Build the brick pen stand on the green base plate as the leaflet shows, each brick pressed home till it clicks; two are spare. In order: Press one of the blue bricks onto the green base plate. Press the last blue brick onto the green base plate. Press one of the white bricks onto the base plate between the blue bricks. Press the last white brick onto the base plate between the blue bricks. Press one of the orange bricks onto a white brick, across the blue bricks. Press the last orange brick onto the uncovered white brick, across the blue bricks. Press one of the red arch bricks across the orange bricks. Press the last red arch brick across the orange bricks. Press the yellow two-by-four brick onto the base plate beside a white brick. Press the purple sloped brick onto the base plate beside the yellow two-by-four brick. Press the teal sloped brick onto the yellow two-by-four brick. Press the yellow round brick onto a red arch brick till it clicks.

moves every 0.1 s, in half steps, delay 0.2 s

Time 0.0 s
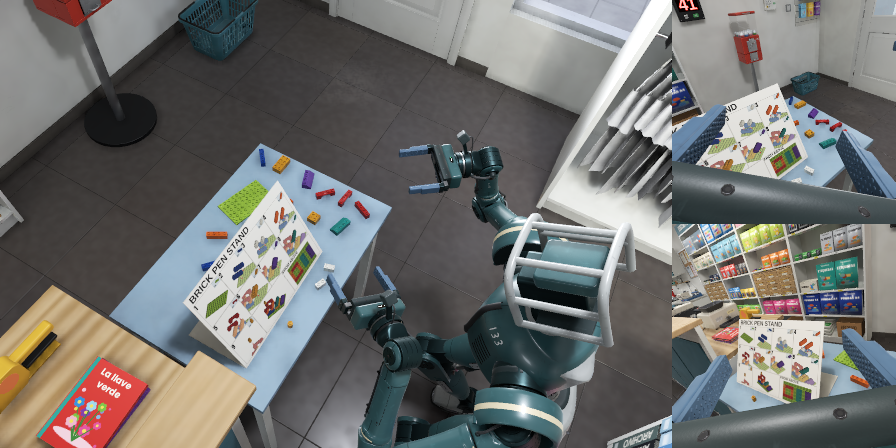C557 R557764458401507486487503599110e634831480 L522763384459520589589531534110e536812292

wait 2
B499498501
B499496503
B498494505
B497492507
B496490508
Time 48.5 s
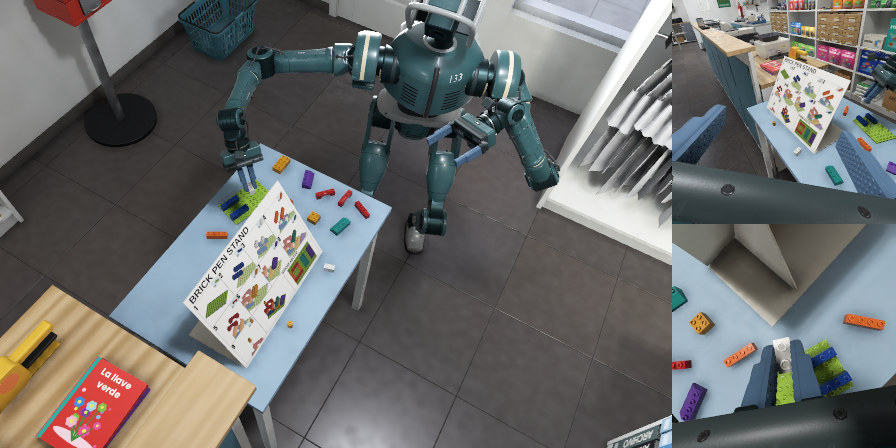C557 R451825485523588458412501453014e456789580 L582763472417520448455531584110e671812497

R437578503498474501500
R460582503498476501500
R481568504500480500500
R494548501500488500500
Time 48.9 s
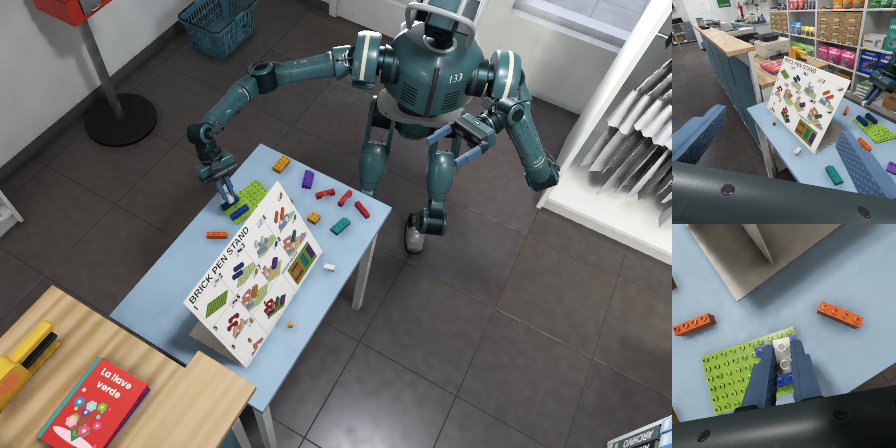C557 R436840485532587462423500436014e458795571 L582763472417520448455531584110e671812497

R498528500
R500516502
R500508500
hold
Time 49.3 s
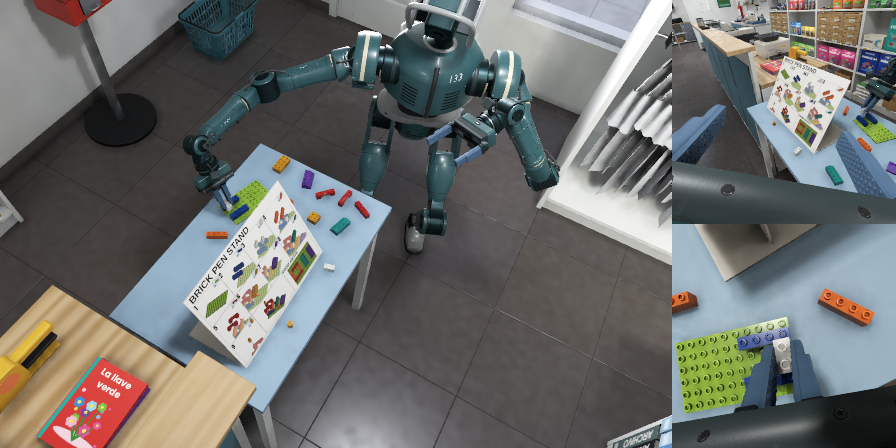C557 R434849485535587464428500431014e460799565 L582763472417520448455531584110e671812497

R500500500500498500500
hold
hold
R500510498
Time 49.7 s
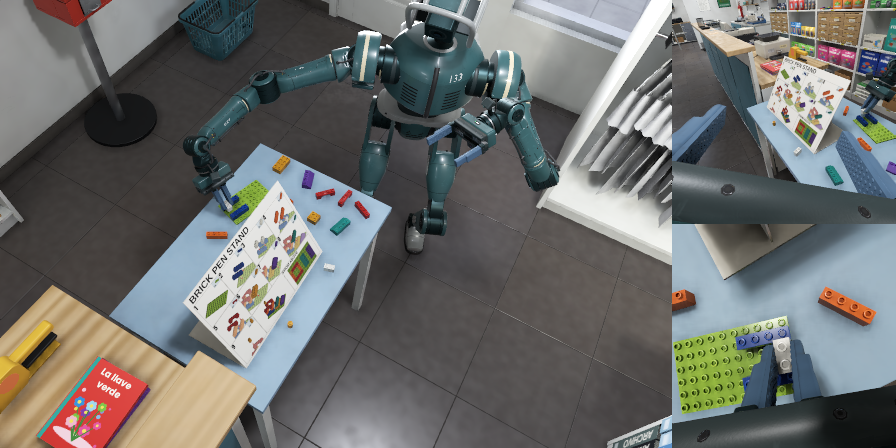C557 R434849485535587464428500430014e460799565 L582763472417520448455531584110e671812497

R502518499
R502516500
R500510500
R500506500
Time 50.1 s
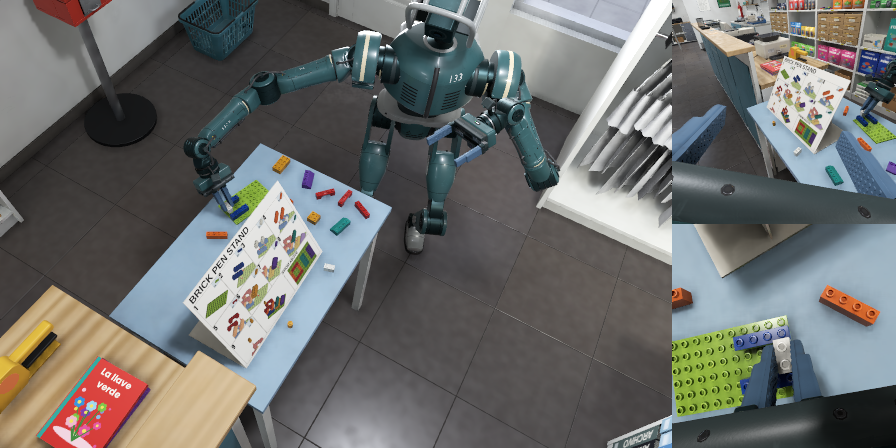C557 R434852485535587465428500430014e460800565 L582763472417520448455531584110e671812497

R500508500
R500510500
R500512500
R500512500
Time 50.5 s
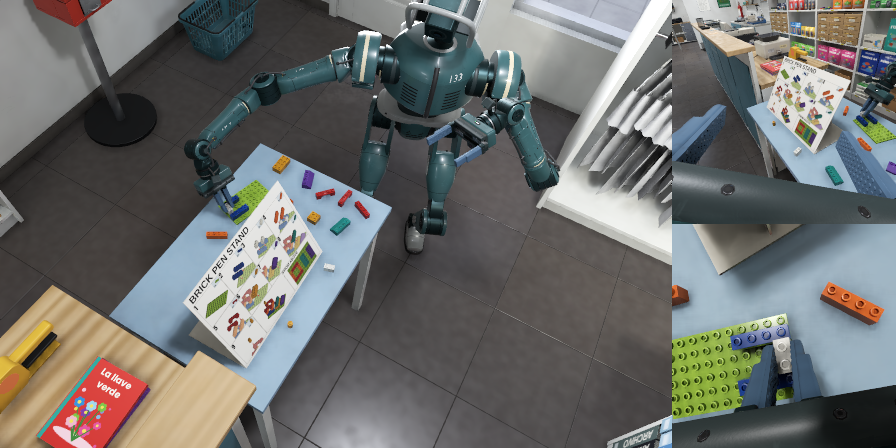C557 R434853485535587465428500430014e460801565 L582763472417520448455531584110e671812497

R500508500
R500504500
hold
hold
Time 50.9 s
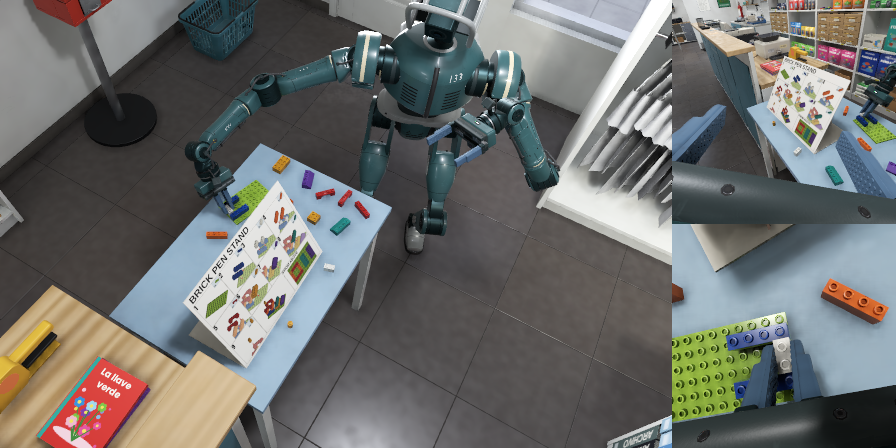C557 R434855485535587464428500430014e460802564 L582763472417520448455531584110e671812497

R500504500
R500508500
R500508500
R500506500
R500510500
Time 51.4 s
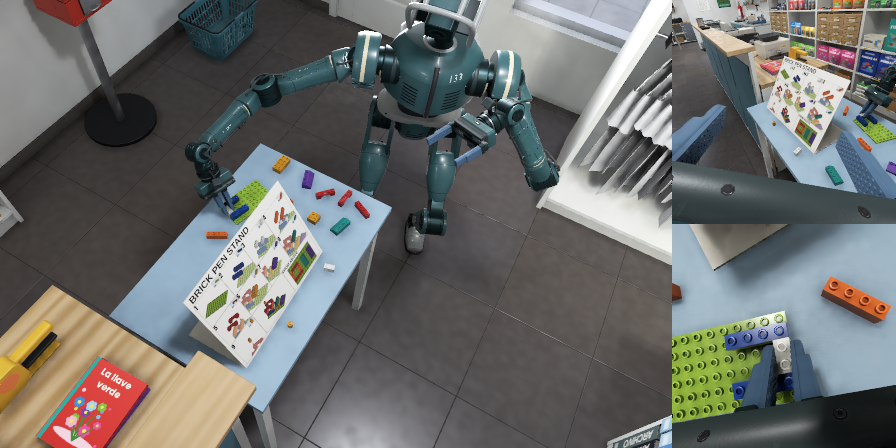C557 R434857485535587465428500430014e461802564 L582763472417520448455531584110e671812497

R502516499501500502500
R502518499
R502520499
hold
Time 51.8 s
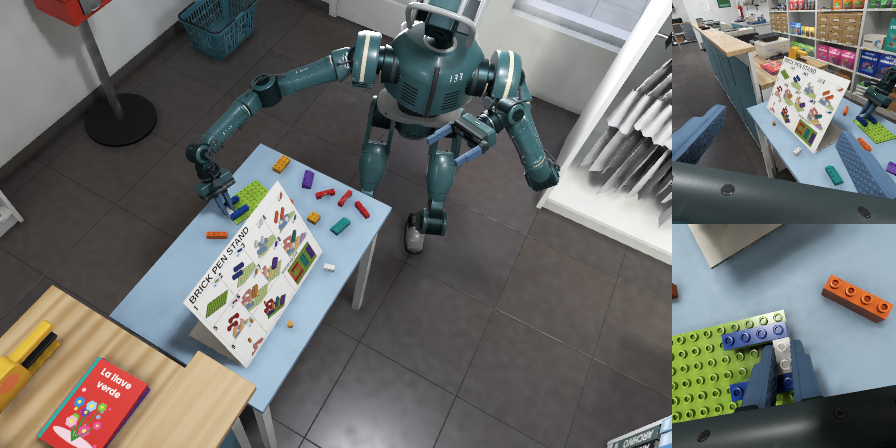C557 R435858485534587464428499430014e461802564 L582763473417520448455531584110e671812497

R502520499504500501500
R502516499
R500512500
R500508500502500500500
R500504500
R500502500
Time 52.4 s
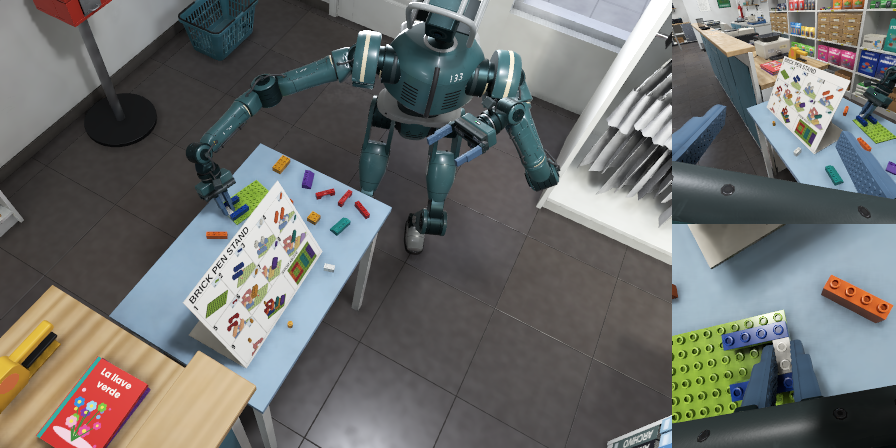C557 R434858485535587464428500430014e461802564 L582763473417520448455531584110e672812497

hold
hold
R500502500500500500510
hold
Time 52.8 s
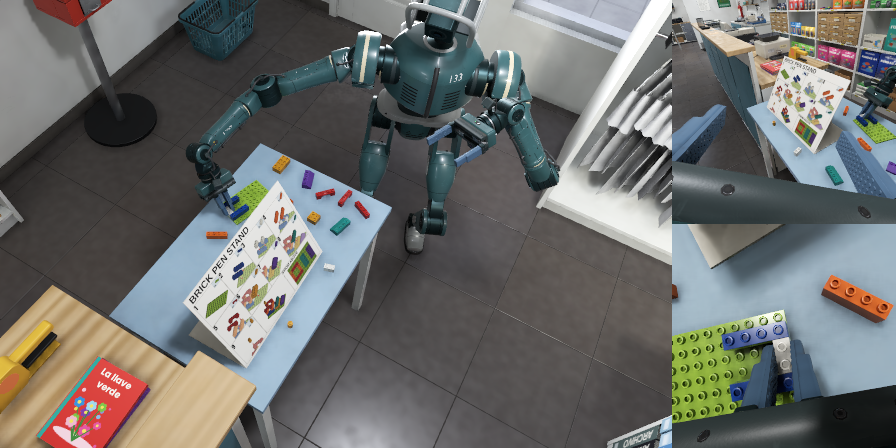C557 R435858485535587464428500430014e461802564 L582763472417520448455531584110e671812497

hold
hold
R500490500
R500476500
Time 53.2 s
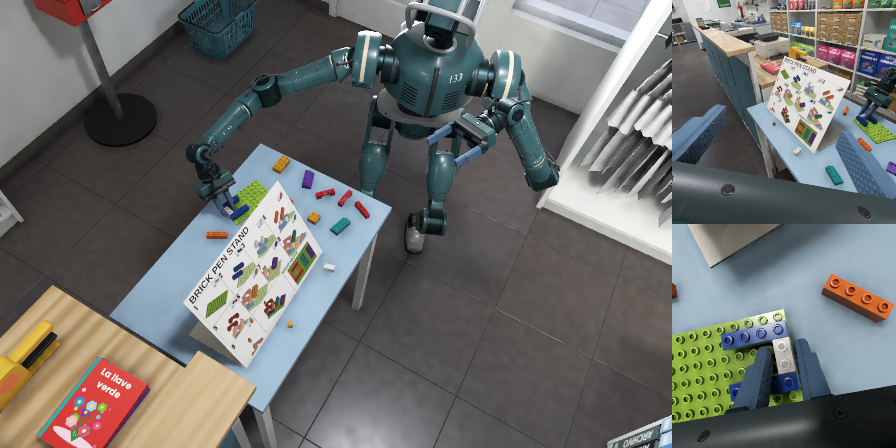C557 R434858485535587464428500430024e461802564 L582763472417520448455531584110e671812497

R506452501502498500500
R517426504505492503500
R535412508507488506500
R552412513506488508500
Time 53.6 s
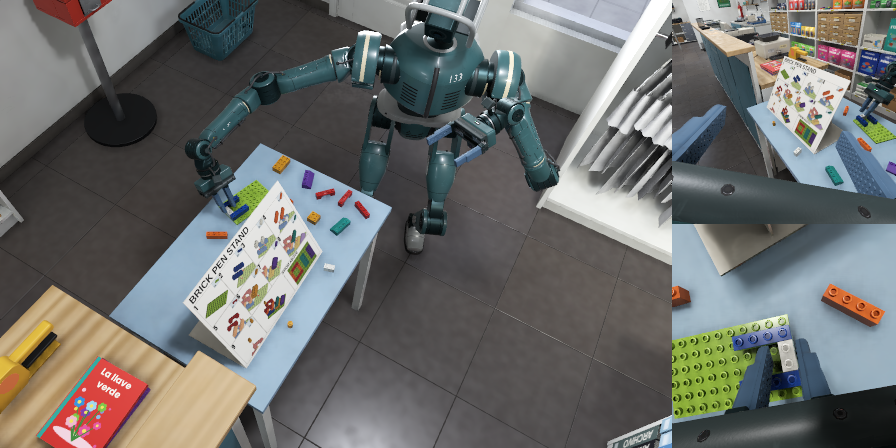C557 R435851485535587466429500429024e460800565 L582763472417520448455531584110e671812497

R569422515506488508503
R578430517507486506500
R584436518507486506500
R586440517507486506500
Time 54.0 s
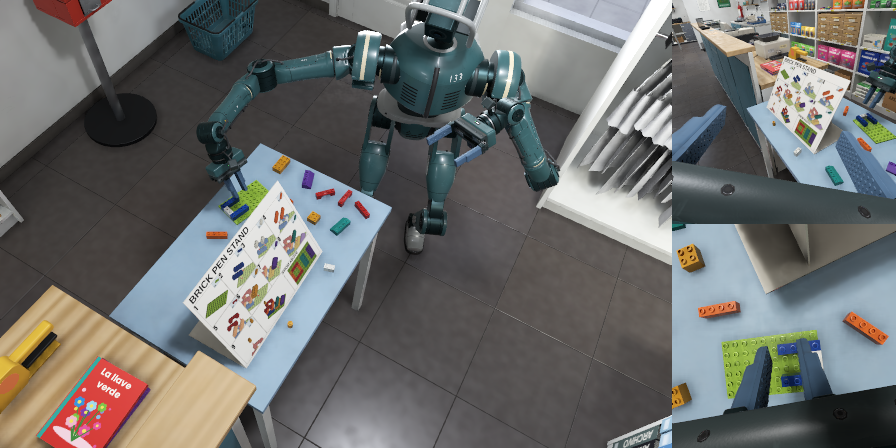C557 R447833488532591473436499423027e458794572 L582763473417520448455531584110e671812497

R590440518505486505503
R590440518505486503500
R591440516505488503500
R589442513503488503500e500490482
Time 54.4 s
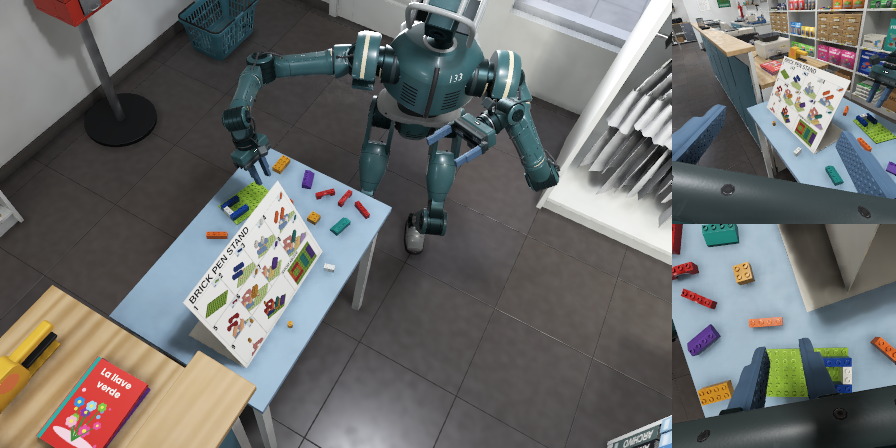C557 R466820493529593480444500417030e457790576 L582763472417520448455531584110e671812497

R590444510503488503503
R594448502503488503500
R598460487503488503500
R598474470503488503500
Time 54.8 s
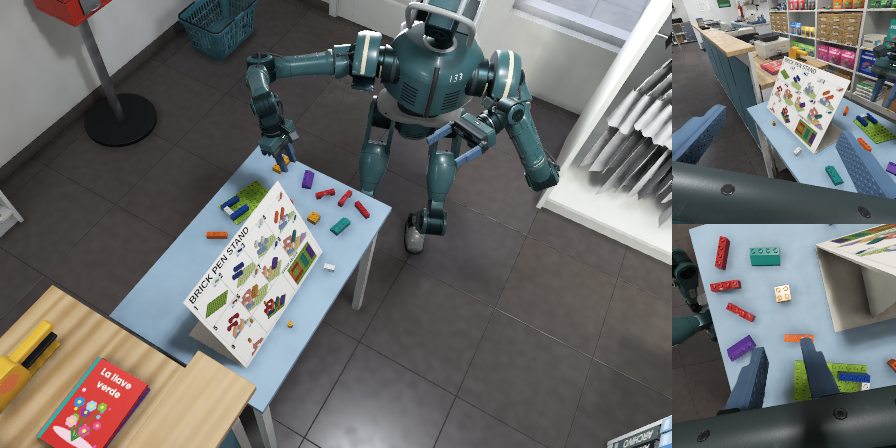C557 R485808496528595484451500413033e457788572 L582763473417520448455531584110e671812497

R588494451501488502504
R574516434501488502500e528494418
R554536421501490504500
R535548416501490504500
